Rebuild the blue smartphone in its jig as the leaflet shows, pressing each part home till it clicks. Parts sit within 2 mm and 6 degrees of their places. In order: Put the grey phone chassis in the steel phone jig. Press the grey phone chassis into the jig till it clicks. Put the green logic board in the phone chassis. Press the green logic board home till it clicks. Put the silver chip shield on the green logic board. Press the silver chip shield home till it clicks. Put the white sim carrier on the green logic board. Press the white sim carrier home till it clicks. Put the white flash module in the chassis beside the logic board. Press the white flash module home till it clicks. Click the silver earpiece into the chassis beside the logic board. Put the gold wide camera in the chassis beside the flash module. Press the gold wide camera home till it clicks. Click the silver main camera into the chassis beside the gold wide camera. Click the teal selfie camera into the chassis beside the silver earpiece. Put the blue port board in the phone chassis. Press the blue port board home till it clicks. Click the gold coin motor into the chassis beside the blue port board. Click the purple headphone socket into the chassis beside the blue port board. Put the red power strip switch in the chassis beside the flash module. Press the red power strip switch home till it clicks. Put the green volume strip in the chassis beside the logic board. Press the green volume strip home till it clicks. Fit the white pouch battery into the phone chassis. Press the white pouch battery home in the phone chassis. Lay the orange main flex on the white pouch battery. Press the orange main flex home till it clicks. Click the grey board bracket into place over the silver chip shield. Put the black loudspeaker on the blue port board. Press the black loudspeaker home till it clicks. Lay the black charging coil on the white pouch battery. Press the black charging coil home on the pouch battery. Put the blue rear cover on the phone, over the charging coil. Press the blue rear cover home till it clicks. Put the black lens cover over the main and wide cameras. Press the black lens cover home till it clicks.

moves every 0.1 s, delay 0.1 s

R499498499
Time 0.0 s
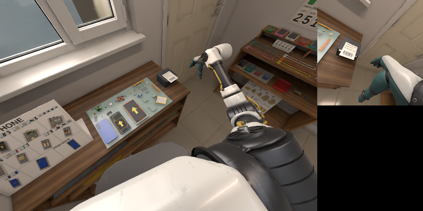C558 R561637396500600500461500592096t515488623i521606624m504606625r487607622l472604602e583607297

B500500504
B499501515
B499501531
B498502547
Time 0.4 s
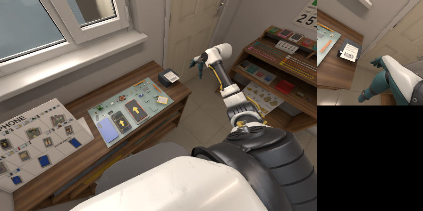C558 R561637396500600500461500592096t515488623i521606624m504606625r487607622l472604602e583607297

R499498499 B498502560
B497503568
B497503573
B496503575
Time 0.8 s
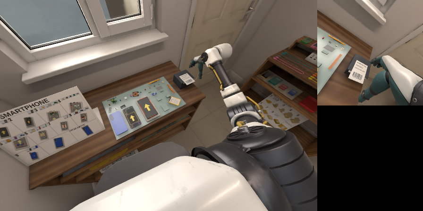C558 R561637396500600500461500592096t515488623i521606624m504606625r487607622l472604602e583607297

B497503573
B497503568
B498503558
B498502546
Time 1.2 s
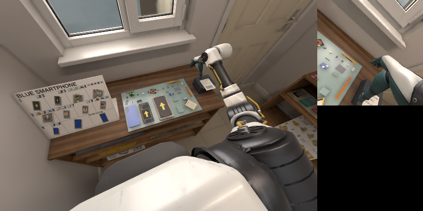C558 R561637396500600500461500592096t515488623i521606624m504606625r487607622l472604602e583607297

B499501531
B499500515
hold
hold
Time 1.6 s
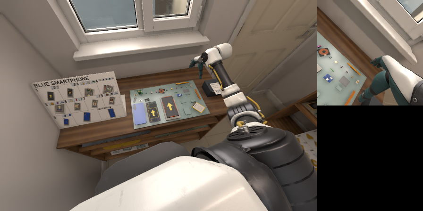C558 R561637396500600500461500592096t515488623i521606624m504606625r487607622l472604602e583607297

hold
hold
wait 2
Ri501500500r500494501l500499500
Ri502500500m501500500r500467498l502482507
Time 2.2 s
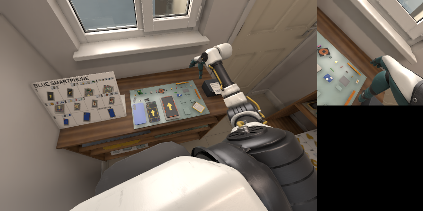C558 R561637396500600500461500592096t515488623i521606624m504606625r487607622l472604602e583607297

Rm502500500r502438474l505451500
Ri502500500r502445453l507438474
Rr503469452l505456455
Rl503484459
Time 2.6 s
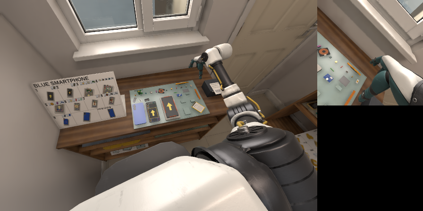C558 R561637396500600500461500592096t515488623i524605624m506606625r490542587l478544591e583607297

Rr500499491l500499480
Rr501500497
R497496497500499500500t500510501i500492501m500490500r500501496l501501498
R493492493500496500500r500501496
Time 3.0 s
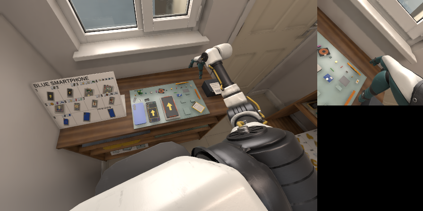C558 R561637396500600500461500592096t515488623i524605624m506606625r490539569l478538561e583607297

R485490488500492500500i500493501m500495500
R477490481500487500500t500502500i500499500m500499500l500500499
R470493476500483500500i500498500m500499500
R466496473500480500500i500499500
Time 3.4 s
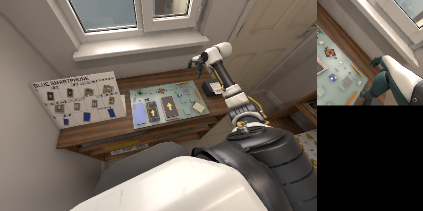C558 R555635392500600500450500587085t515498624i524597626m506598625r490540566l479539560e585606295

R464498472500479500500
R463498471500479500500
R463499471500480500500
R463498471500480501500
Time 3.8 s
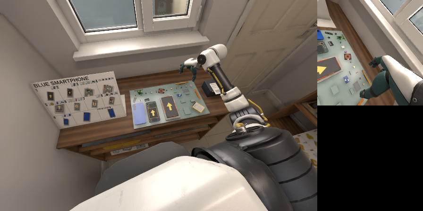C558 R542634381501600500429500570084t515497624i524596626m506597625r490540566l479539559e584609293

R463498472499479501500
R464498472499479500500
R463499472500479500500
R463499472500480500500
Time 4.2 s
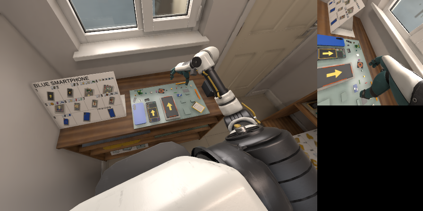C558 R529634371500600500412500548084t515497624i524596626m506597625r490540566l479539559e578615292

R463498472500480500500
R464498472499479500500
R463498471499479500500
R463498471500479500500
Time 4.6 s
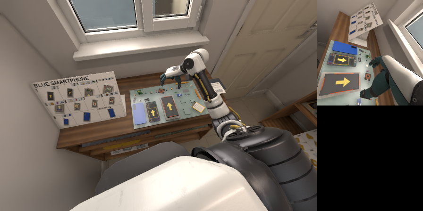C558 R515635360500600500403500523084t515497624i524596626m506597625r490540566l479539559e566621292

R463499471500480500500
R464500471500479500500
R466509474499481500500
R471526477500483500500
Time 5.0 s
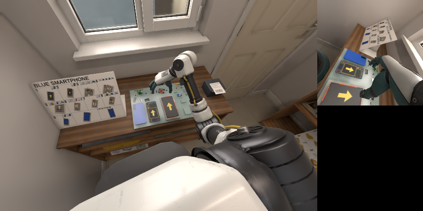C558 R502635350500600501400500496084t515497624i524596626m506597625r490540566l479539559e548627290

R477543482499487500500
R484552486500491500500
R490555491500495500500
R494554494500497500500
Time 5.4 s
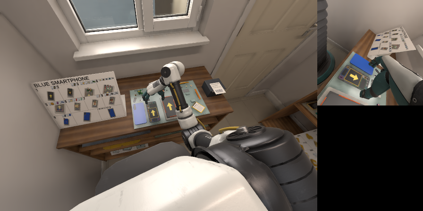C558 R494651344500600500402500480084t515497624i524596626m506597625r490540566l479539559e538632281

R496548496500498500500
R497538498
R498527498
R499514499501500500500
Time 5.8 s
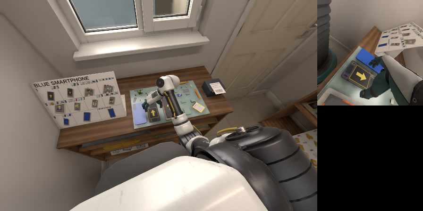C558 R492669343500600499403500478084t515497624i524596626m506597625r490540566l479539559e536633277

R499505499
hold
hold
hold
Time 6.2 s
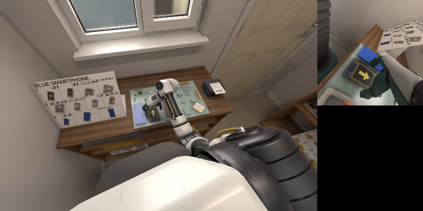C558 R492672343500600500403500478084t515497624i524596626m506597625r490540566l479539559e536634276

hold
hold
R499497499
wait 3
R499502500
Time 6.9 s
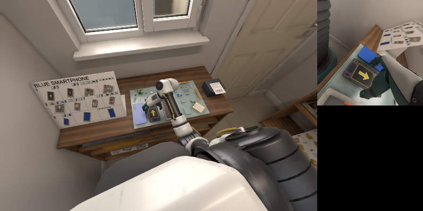C558 R492671343500600500403500478084t515497624i524596626m506597625r490540566l479539559e535634276

R499506500500499500500
R499509500
R499509500
R500507500
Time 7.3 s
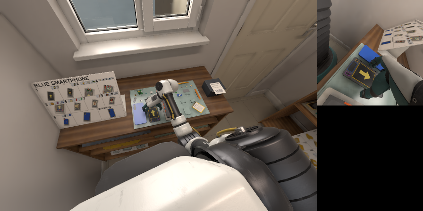C558 R492675343500600500403500477084t515497624i524596626m506596625r490540566l479539559e535633276

R500504499
R500501499m501500500
hold
hold
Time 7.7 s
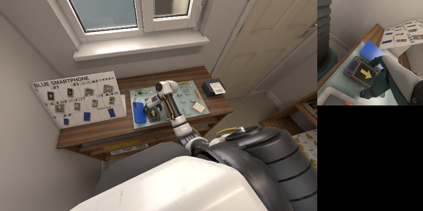C558 R492676343500600500403500477083t515497624i524596626m506596625r490540566l479539559e535634276

Rt500507500i500495500m500494500
Rt500512500i500489500m500488500
Ri500489500
Rt500504500i500499500m500498500
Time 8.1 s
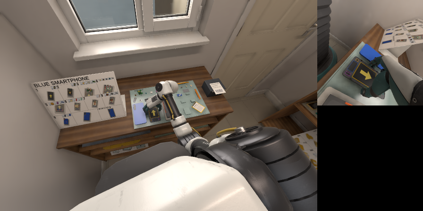C558 R492676343500600500403500477070t515504624i524589626m507589625r490540566l479539559e535634276

Rt500509500i499500500m500498499r500500497l500500498
Rt500513500i499498500m500497499l501500497
Ri500496500r500500497
Rt501512500i500493500m499492500r500500497l501501497
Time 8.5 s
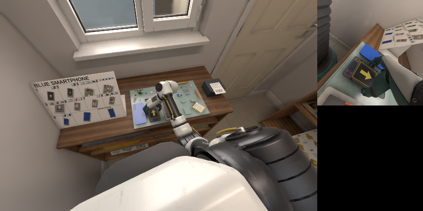C558 R492676343500600500403500477069t515506624i523590625m507590625r490540563l479539557e535634276

R499497499r500500497
R499496499r500500497l500500498
R499494499t500513500r500500497l500500498
R499492499
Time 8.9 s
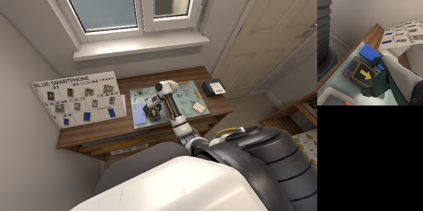C558 R492675343500600500403500477069t515505624i524589625m506589625r490540560l479540554e535634276

R500490499m500493499r500501497l500501498
R500492499
hold
Rr500501499l500501499
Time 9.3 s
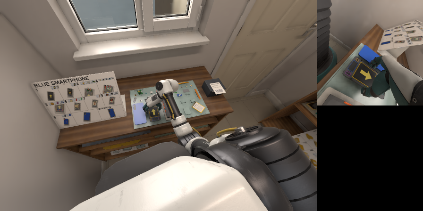C558 R492673343500600500403500477069t515505624i524589625m506589625r490541557l478541552e535633276

R499498500
hold
R501495500r499501499
R504490500
R512485503
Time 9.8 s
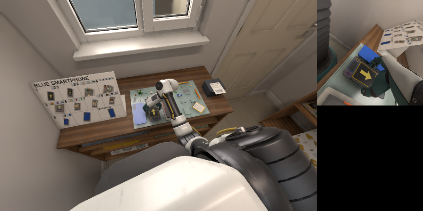C558 R492672343500600500403500477069t515505624i524589625m506589625r490542556l478542551e536633277

R523483507
R533486510501500500500
R540492512
R542497513
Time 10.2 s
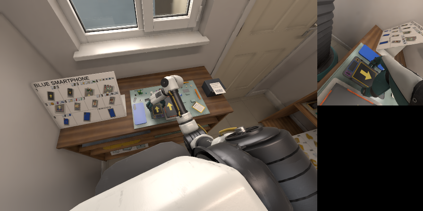C558 R502667346500600501403500477069t515505624i524589625m506589625r490542556l478542551e548632281

R541499513500499500500
R535501511
R528504508501499500500
R518505505
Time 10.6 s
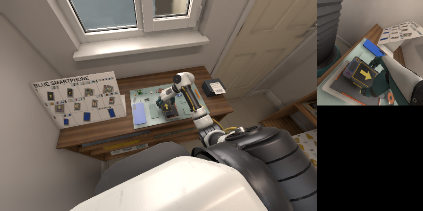C558 R516668351500600501403500476069t515505624i524589625m506589625r490542556l478542551e561627284

R509503502
hold
R500499499
hold
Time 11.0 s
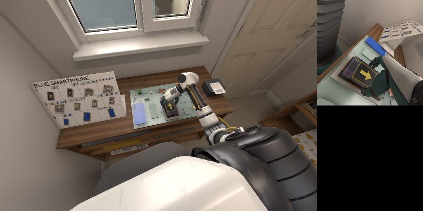C558 R520669352500600501403500476069t515505624i524589625m506589625r490542556l478542551e563626285

hold
R499500498
R500501497500501500500
R500502497
R500501498
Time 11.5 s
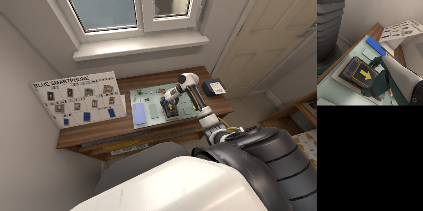C558 R520670352500600501403500477069t515505624i524589625m506589625r490542556l478542551e563627284

R499500499
R499500499
hold
hold
hold
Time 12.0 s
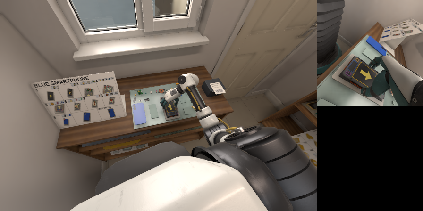C558 R520671352500600501403500477069t515505624i524589625m506589625r490542556l478542551e563627284

Rt499507500i500497500m500497500
Rt500501500i500500501m500500501
Rt500498500i500502500m500502500
Rt500496500i500504500m500504500
Rt500494500i500505499m500505499r500499502l500499501
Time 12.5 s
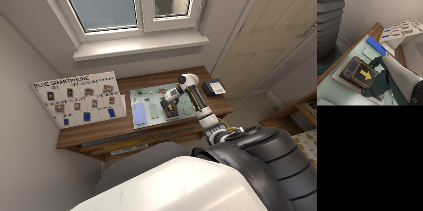C558 R520671351500600501403500477073t515503624i524591626m506591626r490542556l478542551e563627284

Rt500496500i500503500m500503500r501497503l500500503
Rr500499506l500499504
hold
R499497499r500500503l501498504
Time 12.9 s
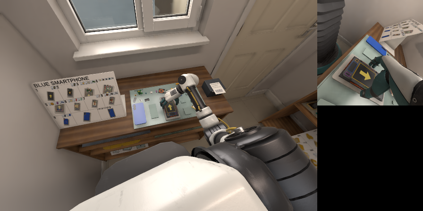C558 R520671351500600501403500477081t515499624i524595625m506595625r490540561l478541555e563627284

R499495499r500500502
R501494500r500500502l501499503
R505495501r500500502
R511496503r500500502l500500502
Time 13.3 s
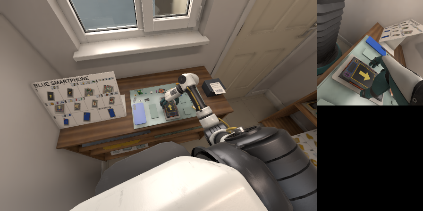C558 R520670352500600501403500477081t515499624i524595625m506594625r490540564l479539558e564626284

R518497504r500500502
R522497505499500500500
R523498505499500499500
R517498504
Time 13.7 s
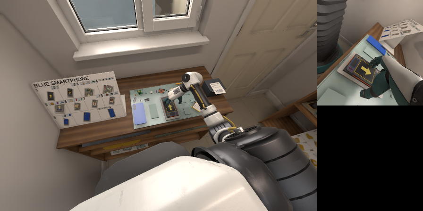C558 R527669353500600501403500476081t515499624i524595625m506594625r490540566l478539560e570623286

R510498502
R504498501
hold
hold
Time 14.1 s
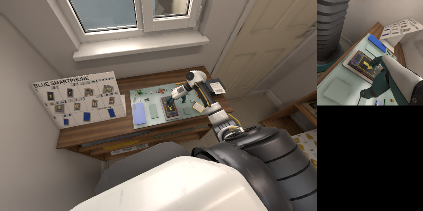C558 R531669354500600500403501477081t515499624i524595625m506594625r490540566l478539560e572622287

hold
R499501499499500500500
R499503499
R499503499
R499501499
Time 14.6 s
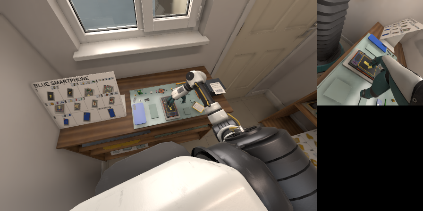C558 R531670355500600499403500477081t515499624i524595625m506594625r490540566l478539560e571622287

R500504499500500500500
R500507499
hold
hold
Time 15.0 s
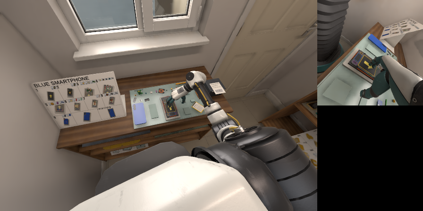C558 R531671355499600500403499476080t515499624i524595625m507594624r490540566l478539560e571622287

hold
R500496499m500502501
R500489499i500499500m500502502
R500488499
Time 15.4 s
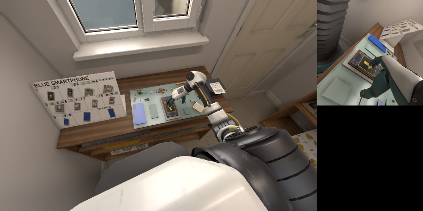C558 R531670355499600499403499476081t515499624i524595625m506595625r490540566l478539560e572622287

Rm500499500
hold
hold
hold
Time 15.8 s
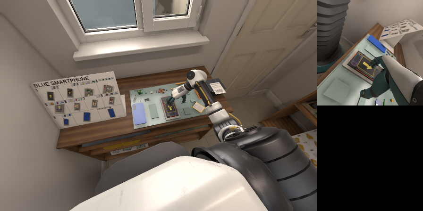C558 R531668354500600499403500476080t515499624i524594625m506594626r490540566l478539560e572621287

Ri499501500m500499500
Rt500498500i498504500m499487497
Rt500494500i495508500m498464483
Rt500491499i493509498m499453460
Rt500492499i494507498m501466456
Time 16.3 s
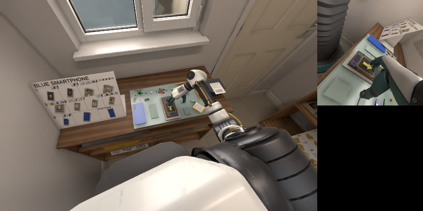C558 R531668354500600499403500476072t515493624i519603625m505558607r490540566l478539560e572621287

Rt500495499m501486472
hold
Rm500499494
hold
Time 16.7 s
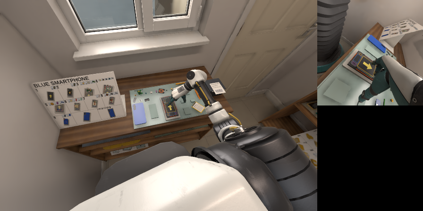C558 R531668354500600499403500476071t515488623i515604624m506544578r490540566l478539560e572621287

R499496499
R499492499
R499491499
hold
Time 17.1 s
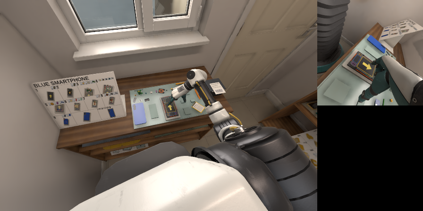C558 R531666354500600499403500477071t515488623i515604624m506543574r490540566l478539560e573621287

hold
hold
B500500501
B500498507
B499493519
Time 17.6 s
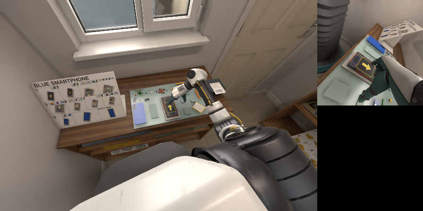C558 R531666354500600499403500477071t515488623i515604624m506543574r490540566l478539560e573621287

R500498500 B498488533
B497483546
B497479557
B497476566
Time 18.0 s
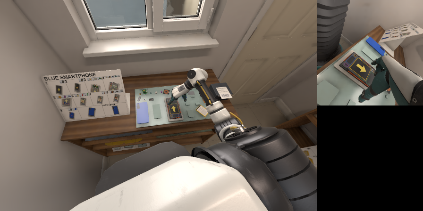C558 R532666355500600499403500477071t515488623i515604624m506543574r490540566l478539560e574621288

B498474573
B498472579
B497471581
B497471581
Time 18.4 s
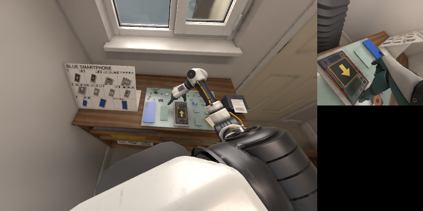C558 R531666355500600499403500476071t515488623i515604624m506543574r490540566l478539560e573621287

B497472577
B497474570
B497477562
B498482552
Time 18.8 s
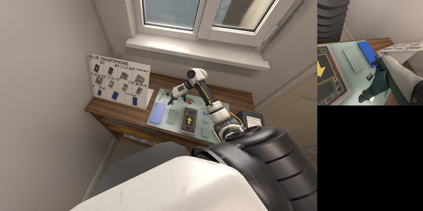C558 R531666354500600499403500476071t515488623i515604624m506543574r490540566l478539560e572621287

B499486540
B499491526
B499496512
hold
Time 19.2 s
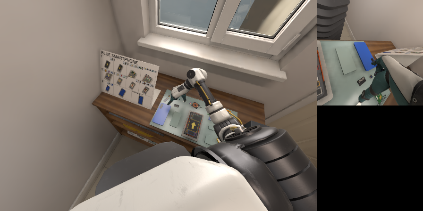C558 R530666354500600499403500476071t515488623i515604624m506543574r490540566l478539560e572621287

hold
hold
hold
R500496504499502500500t500504501i499495501
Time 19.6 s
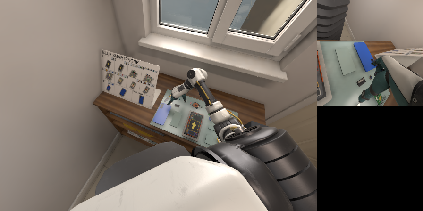C558 R531666355500600499403500477071t515488623i515604624m506543574r490540566l478539560e573621287

R499494509498504501500t500511501i499488501
R498493512497506501500t500513501i500488501
R498495512497507501500t500512499i500492499
R498496512497507500500t500510493i500491490
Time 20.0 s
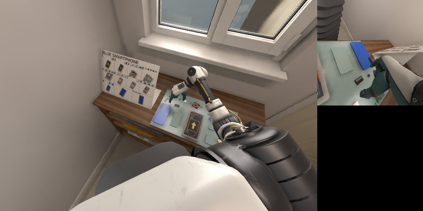C558 R531664358499600496401498483050t515501624i515591626m506543574r490540566l478539560e571620291

R499497512497506500500t500512486i500489484
R499497513498506501500t501511484i501490484
R499497512498506501500t502511488i502491490
R499498512497507501500t500502498i500499499
